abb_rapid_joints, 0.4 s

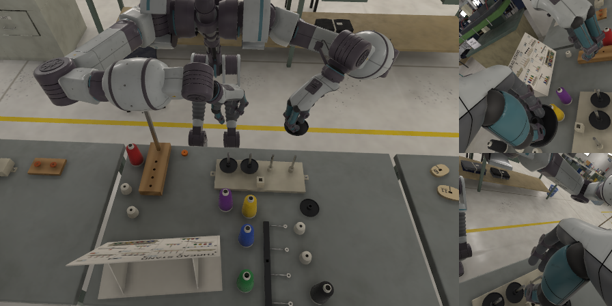R joints 124 28 -80 111 125 -74 -47, 501 101 1115, -1 0 -100, -64 77 1, 33, tips 21 31 153, 34 85 155, 9 84 155. L joints 76 74 -17 124 101 -84 -5, 552 325 1153, 2 1 -100, -64 77 0, 11, tips 22 -43 153, 34 -73 154, 8 -75 154. Torso joints 413. Base. Camera 1183 134 1850, -58 -2 -81, -5 100 0
T_ROB_R: MoveAbsJ [123.6,27.6,-79.8,110.8,125.3,-74.0,-47.0], vmax, fine, tool0;
T_ROB_R: g_MoveTo 32.9;
T_ROB_R: Set_thumb [20.9,31.4,153.0];
T_ROB_R: Set_index [34.2,84.7,154.6];
T_ROB_R: Set_middle [8.8,84.5,154.8];
T_ROB_L: MoveAbsJ [75.6,73.8,-16.8,124.4,100.6,-84.4,-4.6], vmax, fine, tool0;
T_ROB_L: g_MoveTo 10.6;
T_ROB_L: Set_thumb [22.3,-42.8,153.1];
T_ROB_L: Set_index [34.1,-73.0,154.5];
T_ROB_L: Set_middle [8.3,-74.6,154.1];
Set_torso [412.6];
Set_base [0.0,0.0,0.0];

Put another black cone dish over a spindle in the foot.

T_ROB_R: MoveAbsJ [123.6,27.6,-79.8,110.7,125.3,-74.1,-47.0], vmax, fine, tool0;
T_ROB_R: g_MoveTo 32.8;
T_ROB_R: Set_thumb [21.1,31.1,153.0];
T_ROB_R: Set_index [34.2,84.0,154.6];
T_ROB_R: Set_middle [8.8,84.7,154.8];
T_ROB_L: MoveAbsJ [62.8,91.7,-16.7,128.1,109.3,-66.0,-12.8], vmax, fine, tool0;
T_ROB_L: g_MoveTo 0.0;
T_ROB_L: Set_thumb [22.3,-50.3,151.1];
T_ROB_L: Set_index [33.2,-68.6,153.2];
T_ROB_L: Set_middle [8.7,-70.5,152.7];
Set_base [0.1,0.1,0.0];
